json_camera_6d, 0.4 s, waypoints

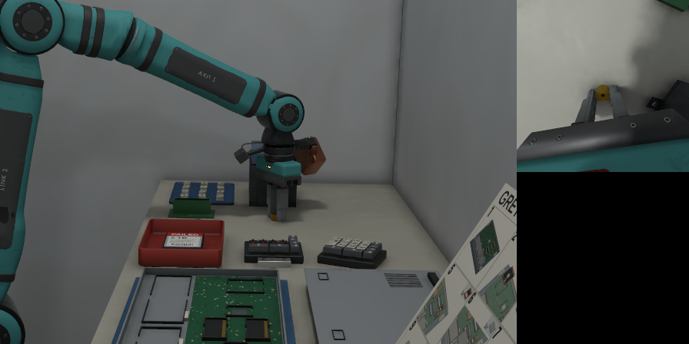R 40 91 1865, -2 98 21, -52 -19 83, 24. Camera 501, 2 -98 -21
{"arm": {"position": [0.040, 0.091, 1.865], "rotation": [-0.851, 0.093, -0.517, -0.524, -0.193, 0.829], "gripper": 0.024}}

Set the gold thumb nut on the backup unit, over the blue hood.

{"arm": {"position": [0.040, 0.091, 1.865], "rotation": [-0.851, 0.092, -0.517, -0.524, -0.193, 0.829], "gripper": 0.000}}
